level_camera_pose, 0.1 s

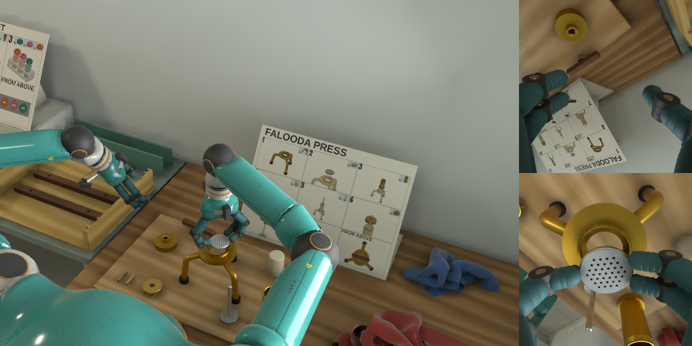R -53 1016 1101, 0 100 -1, 87 1 49, 39, tips 0 -29 130, 12 26 131, -12 28 130. L -261 957 1224, 41 81 41, -39 -25 89, 70, tips 0 44 145, 12 -43 147, -12 -43 147. Base. Camera 1160, 2 59 80, 100 -4 0
R487754525500600499587501549039t500500500i500500500m500500500 L435739556541581541461475589070t500500500i500500500m500500500 B500500500

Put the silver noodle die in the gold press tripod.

R487754525500600499587501549024t500504499i500497499m500498499 Li500500499m500500499
